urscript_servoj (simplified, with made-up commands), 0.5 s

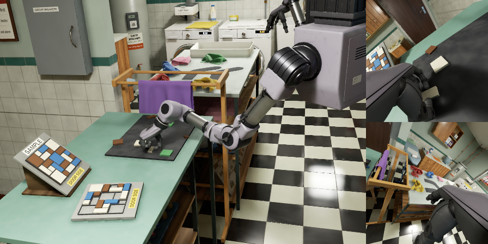R joints 65 23 87 23 -115 -1, 611 -426 402, 0 0 -100, 100 0 0, 96, tips 15 -12 123, 26 105 124, 5 106 125, -16 106 122, -40 102 103. L joints 29 8 71 -19 -72 45, 618 406 11, 1 1 -100, -70 -71 -1, 11, tips 15 -27 109, 22 -61 110, 5 -44 75, -11 -40 66, -27 -38 60. Torso joints 789. Base. Camera -703 1204 783, 74 -55 -39, -62 -78 -7
right: servoj([1.1396, 0.4079, 1.5144, 0.3970, -2.0110, -0.0246])
right: rq_move(0)
right: set_thumb([0.015, -0.012, 0.123])
right: set_index([0.026, 0.105, 0.124])
right: set_middle([0.005, 0.106, 0.125])
right: set_ring([-0.016, 0.106, 0.122])
right: set_little([-0.040, 0.102, 0.103])
left: servoj([0.5011, 0.1315, 1.2322, -0.3338, -1.2561, 0.7855])
left: rq_move(227)
left: set_thumb([0.015, -0.027, 0.109])
left: set_index([0.022, -0.061, 0.110])
left: set_middle([0.005, -0.044, 0.075])
left: set_ring([-0.011, -0.040, 0.066])
left: set_little([-0.027, -0.038, 0.060])
set_torso([0.789])
set_base([0.000, 0.000, 0.0000])

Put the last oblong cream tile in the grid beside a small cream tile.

left: servoj([0.5007, 0.1315, 1.2331, -0.3338, -1.2562, 0.7853])
left: rq_move(255)
left: set_thumb([0.016, -0.033, 0.106])
left: set_index([0.022, -0.054, 0.107])
left: set_middle([0.005, -0.044, 0.072])
left: set_ring([-0.011, -0.040, 0.063])
left: set_little([-0.027, -0.038, 0.057])
